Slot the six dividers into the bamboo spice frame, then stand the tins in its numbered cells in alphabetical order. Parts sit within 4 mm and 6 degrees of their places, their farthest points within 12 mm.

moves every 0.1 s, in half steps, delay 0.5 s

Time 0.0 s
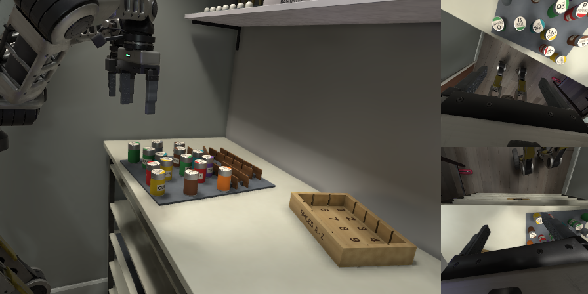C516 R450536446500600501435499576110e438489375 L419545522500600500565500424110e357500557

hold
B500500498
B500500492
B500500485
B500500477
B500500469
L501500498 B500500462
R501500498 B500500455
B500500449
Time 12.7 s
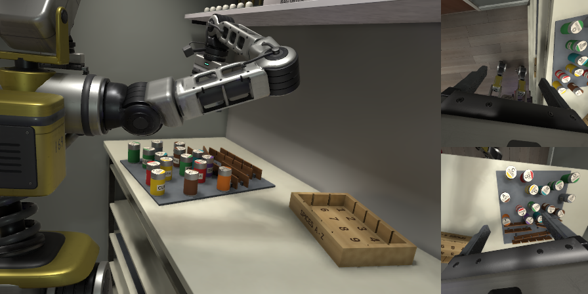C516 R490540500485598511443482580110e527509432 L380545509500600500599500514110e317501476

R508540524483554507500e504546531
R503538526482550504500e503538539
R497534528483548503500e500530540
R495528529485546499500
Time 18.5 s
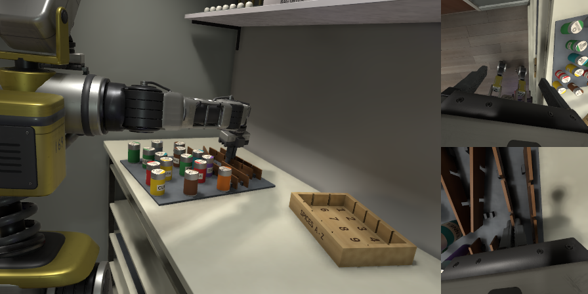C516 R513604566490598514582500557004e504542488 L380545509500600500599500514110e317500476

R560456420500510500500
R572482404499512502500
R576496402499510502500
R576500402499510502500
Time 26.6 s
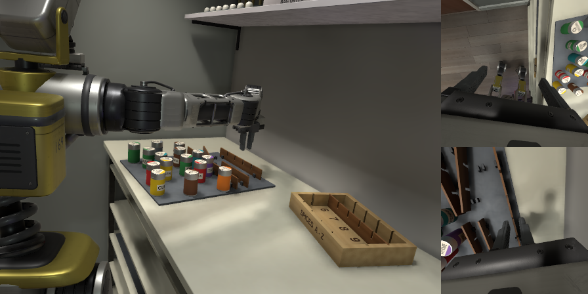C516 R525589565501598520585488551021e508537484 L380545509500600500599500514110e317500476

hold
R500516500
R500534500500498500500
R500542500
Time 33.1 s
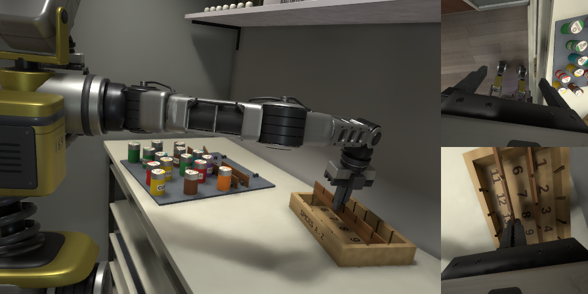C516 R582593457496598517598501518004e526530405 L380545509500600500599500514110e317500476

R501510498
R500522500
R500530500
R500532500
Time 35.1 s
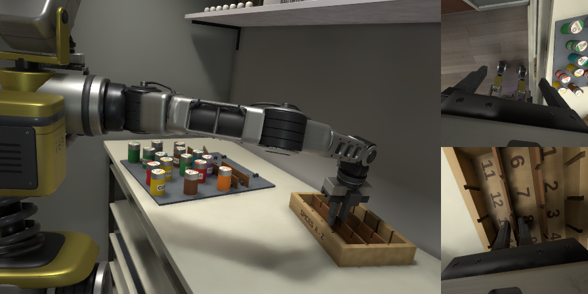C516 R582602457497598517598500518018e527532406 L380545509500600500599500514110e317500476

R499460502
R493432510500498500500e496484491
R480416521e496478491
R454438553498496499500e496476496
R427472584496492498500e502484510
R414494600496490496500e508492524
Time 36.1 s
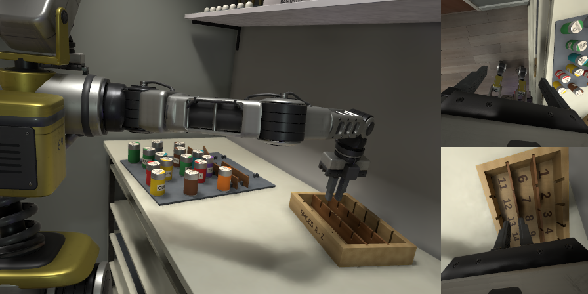C516 R575586465497599516598500520018e526526405 L380545509500600500599500514110e317500476

R415500598496490498500e513516578
R414498600499490497500
R413500598497492496500
R415500598497492496500
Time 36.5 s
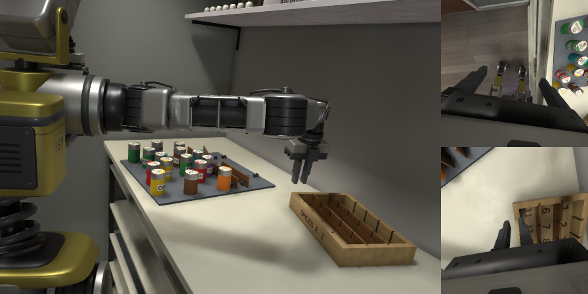C516 R556585487499599513596498527018e529526415 L380545509500600500599500514110e317500476

R415502598496492498500
R415502598496492498500
R415500598497490496500
R415498598498490495500e454520609
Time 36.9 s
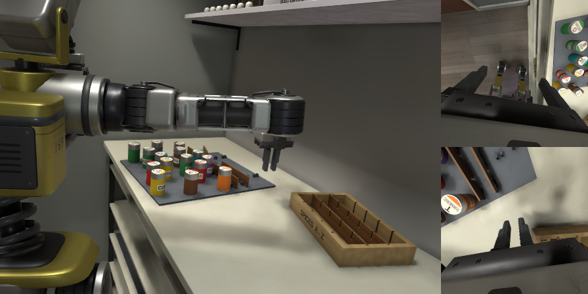C516 R537585509500599510594497534018e531530434 L380545509500600500599500514110e317500476

R414500600497492496500e442510607
R414500600497492496500
R415500598497490496500
R416500597499490497500
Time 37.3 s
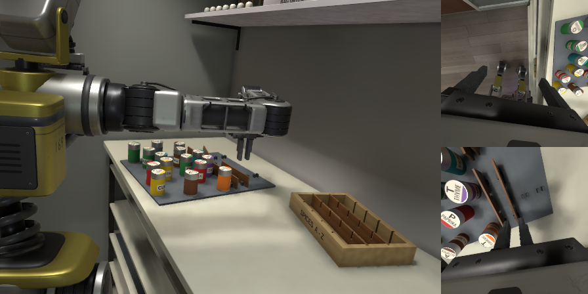C516 R518586531501600507592496540018e526536458 L380545509500600500599500514110e317500476

R420502592500492496500
R436516575500494496500
R454530553499494497500
R476534530
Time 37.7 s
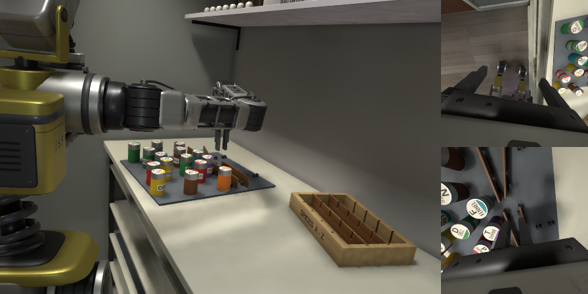C516 R499585552504600504589495546018e510538482 L380545509500600500599500514110e317500476

R493526514
R500516504
hold
hold
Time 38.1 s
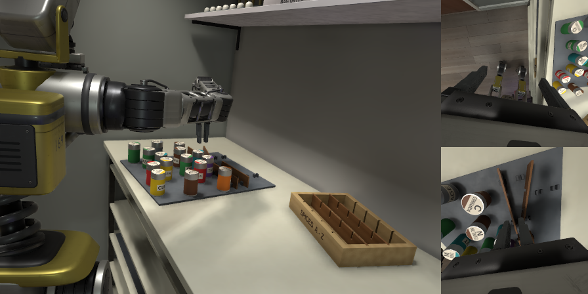C516 R483588570506600503586493551018e489538498 L380545509500600500599500514110e317500476

hold
R500516500
R500534500
R500544500
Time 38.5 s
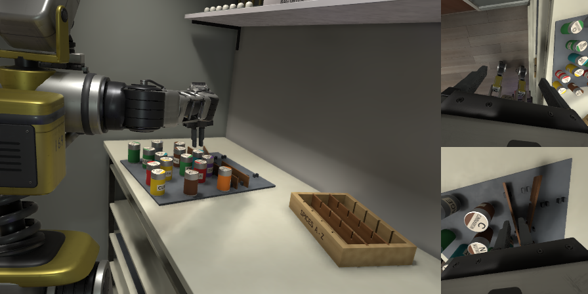C516 R481593573506600503585493552018e485539499 L380545509500600500599500514110e317500476

R500542500
R500532500
R500518500
R500508500
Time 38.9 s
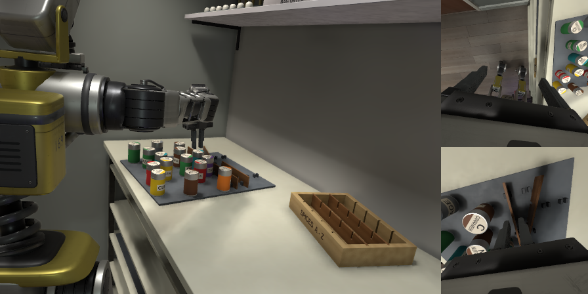C516 R481595573506600503585493552018e485539499 L380545509500600500599500514110e317500476

hold
R500500500
hold
R500500500500500500497
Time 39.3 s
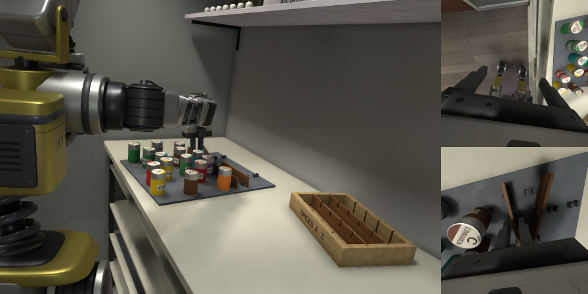C516 R481603573506600503585493552018e484544499 L380545509500600500599500514110e317500476

R500500500500500500496
hold
R500500500500500500497
hold
R500500500500500500497
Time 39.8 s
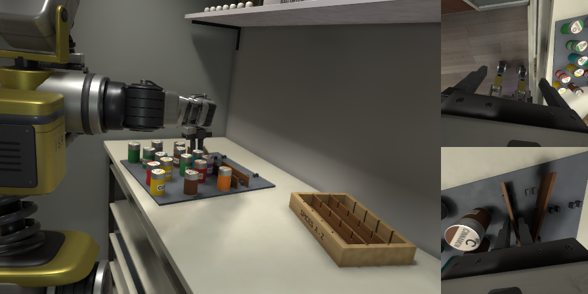C516 R481604573506600503585493552015e484544499 L380545509500600500599500514110e317500476

hold
R500500500500500500497
hold
hold
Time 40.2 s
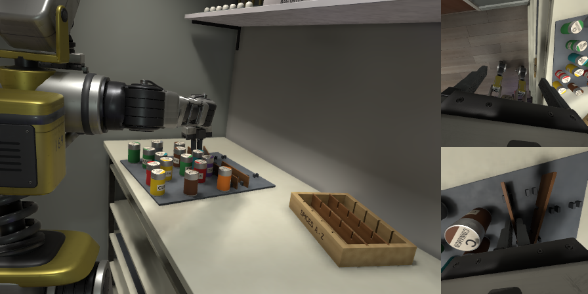C516 R481604573506600503585493552011e484544499 L380545509500600500599500514110e317500476

hold
hold
R498500499500500500509
hold
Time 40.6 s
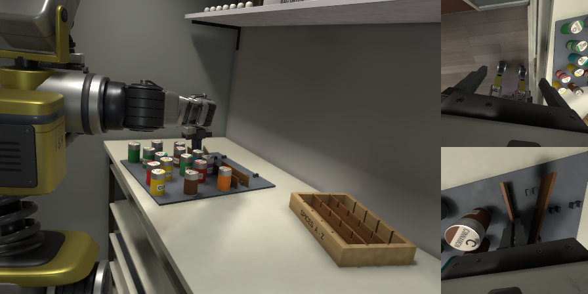C516 R481604573506600503585493552004e484544499 L380545509500600500599500514110e317500476

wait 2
R500482500500500500490
R501460498
R505430494500498500500
R516412486500494500500
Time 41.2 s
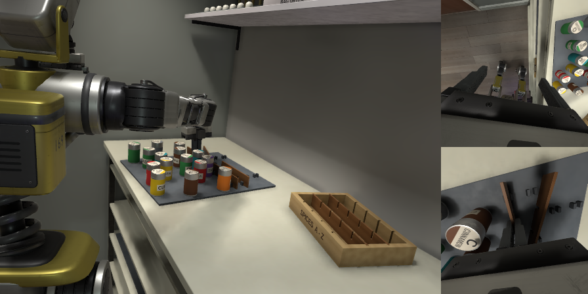C516 R481604573506600503585493552005e484544499 L380545509500600500599500514110e317500476

R546430458499484502500
R576462428499474502500
R595486413498470504500
R597498410496468503500
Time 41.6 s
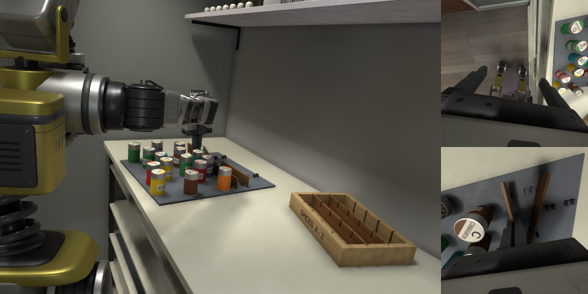C516 R481595572506600504585493552004e487540499 L380545509500600500599500514110e317500476

R595502409497468501500
R594500410497468501500
R596500411497468501500
R596502411497468501500
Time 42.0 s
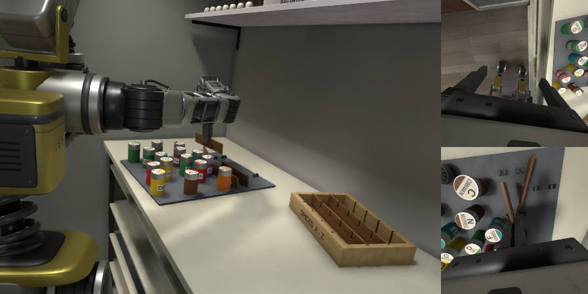C516 R496584559504600505575493566004e506537486 L380545509500600500599500514110e317500476

R596502411497468501500
R595500413497468501500
R595500413497468501500
R596500411497466501500e517486426
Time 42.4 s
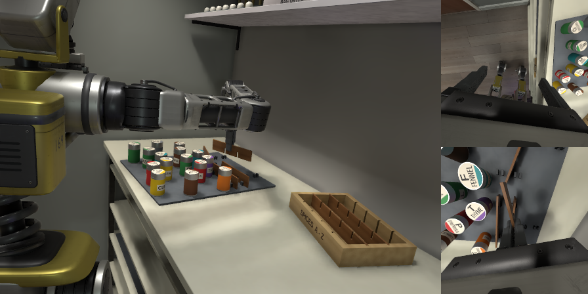C516 R517585540503600504557495582004e522536465 L380545509500600500599500514110e317500476

R596500411497466501500e512488432
R596500411497468501500e506490438
R595502413498468499500
R595504413498468499500
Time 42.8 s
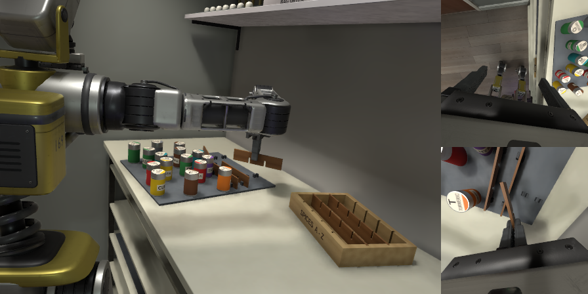C516 R538585520501600503535497594004e529532446 L380545509500600500599500514110e317500476

R592506414498468499500
R588508419498470499500
R575510430498474499500
R559512445496478498500
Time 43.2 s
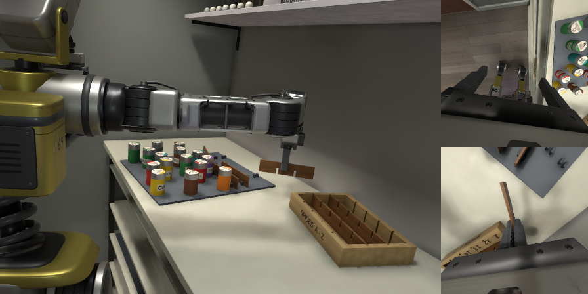C516 R559585501500600502511498599004e531530433 L380545509500600500599500514110e317500476

R539510466498486499500
R522508482498492499500
R509506491
hold
